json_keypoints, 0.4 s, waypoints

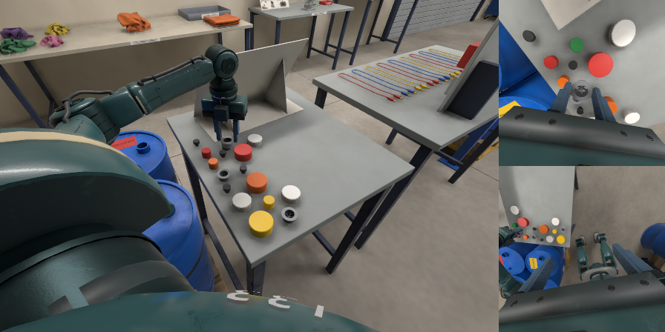R 414 46 478, 0 0 -100, 0 -100 0, 110. L 457 441 102, 0 0 -100, 50 -87 0, 39. Base. Head 40 44. Camera 92 53 493, 55 46 -69, 64 -77 0
{"right": {"points": [413.7, 45.9, 597.8, 413.8, 110.9, 477.8, 413.8, -19.1, 477.8]}, "left": {"points": [457.1, 441.2, 221.7, 471.2, 415.0, 101.8, 441.8, 466.2, 101.7]}, "base": [0.0, 0.0, 0.000], "head": [0.698, 0.767]}

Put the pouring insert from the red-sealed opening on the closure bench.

{"left": {"points": [498.9, 363.0, 193.5, 511.7, 339.1, 73.6, 485.2, 385.3, 73.4]}}
